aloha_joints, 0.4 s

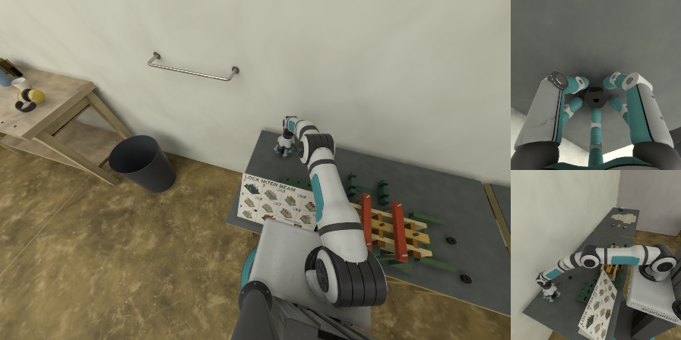R joints -18 83 45 0 52 -69, 725 223 19, 0 0 -100, 5 100 0, 48, tips 0 -32 147, 31 -10 147, 19 26 147, -19 26 146, -31 -10 147. Torso joints 820. Base. Camera 8 208 949, 48 14 -86, 29 -96 0
[-0.321, 1.453, 0.779, 0.005, 0.905, -1.206, 0.30, 0.000, -0.032, 0.147, 0.031, -0.010, 0.147, 0.019, 0.026, 0.147, -0.019, 0.026, 0.146, -0.031, -0.010, 0.147, 0.820, 0.000, 0.000, 0.000]

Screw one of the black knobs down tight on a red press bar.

[-0.322, 1.453, 0.780, 0.005, 0.905, -1.206, 0.12, 0.000, -0.021, 0.147, 0.019, -0.006, 0.147, 0.012, 0.016, 0.147, -0.012, 0.017, 0.146, -0.020, -0.007, 0.147, 0.820, 0.000, 0.000, 0.000]
